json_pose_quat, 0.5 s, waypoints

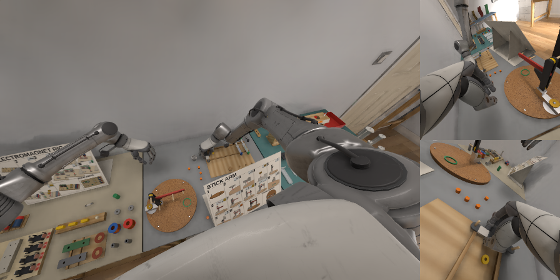R 598 -219 21, -2 0 -100, 11 99 0, 14, tips 16 36 134, 25 66 135, 7 66 135, -11 43 66. L 579 117 215, -21 3 -98, 14 99 0, 10, tips 16 -37 134, 25 -64 135, 7 -64 135, -11 -65 131. Base. Head -24 52. Camera 126 -31 852, 56 -25 -79, -41 -91 0
{"right": {"position": [0.598, -0.219, 0.021], "rotation": [0.010, -0.057, -0.998, -0.001], "gripper": 0.014, "thumb": [0.016, 0.036, 0.134], "index": [0.025, 0.066, 0.135], "middle": [0.007, 0.066, 0.135], "ring": [-0.011, 0.043, 0.066]}, "left": {"position": [0.579, 0.117, 0.215], "rotation": [0.105, -0.071, -0.992, -0.006], "gripper": 0.010, "thumb": [0.016, -0.037, 0.134], "index": [0.025, -0.064, 0.135], "middle": [0.007, -0.064, 0.135], "ring": [-0.011, -0.065, 0.131]}, "base": [0.000, 0.000, 0.000], "head": [-0.420, 0.908]}

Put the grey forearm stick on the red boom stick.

{"right": {"position": [0.598, -0.219, 0.044], "gripper": 0.000, "thumb": [0.019, 0.061, 0.123], "index": [0.023, 0.053, 0.131], "middle": [0.006, 0.053, 0.130], "ring": [-0.011, 0.045, 0.061]}, "left": {"gripper": 0.011, "thumb": [0.017, -0.037, 0.134]}}
